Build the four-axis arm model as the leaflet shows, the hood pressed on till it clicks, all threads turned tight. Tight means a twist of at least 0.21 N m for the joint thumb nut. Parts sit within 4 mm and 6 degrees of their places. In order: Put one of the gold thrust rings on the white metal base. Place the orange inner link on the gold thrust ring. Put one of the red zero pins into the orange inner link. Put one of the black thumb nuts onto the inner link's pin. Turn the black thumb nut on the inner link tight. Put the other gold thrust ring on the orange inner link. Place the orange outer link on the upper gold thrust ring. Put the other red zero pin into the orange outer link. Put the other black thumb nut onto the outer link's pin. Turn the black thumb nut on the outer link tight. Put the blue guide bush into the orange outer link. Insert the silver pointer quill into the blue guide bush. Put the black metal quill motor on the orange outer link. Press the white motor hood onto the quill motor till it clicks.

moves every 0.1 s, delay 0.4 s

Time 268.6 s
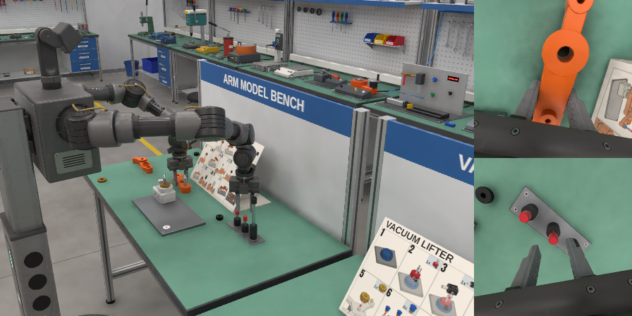C521 R502702647500600500600500490038e475603601 L429723756500600500592500539038e380617764

L501469496500499500500e498475504
L503460491500499500500e500469502
L507457480500498500500
L511458468500497500500
L514463460
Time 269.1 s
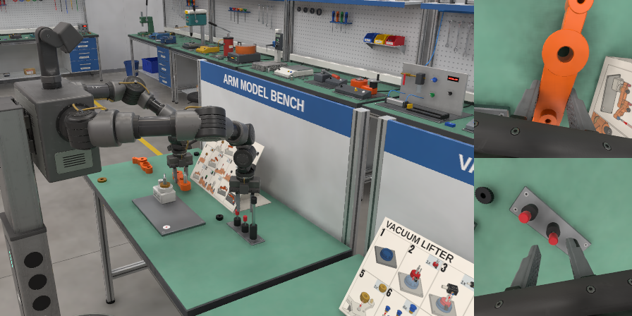C521 R503702647500600499600500490038e475603601 L429719756500600500592500539038e380614764

L515467457500498501500
L512469453500497500500
L506472452500497500500
L497475451499497500500
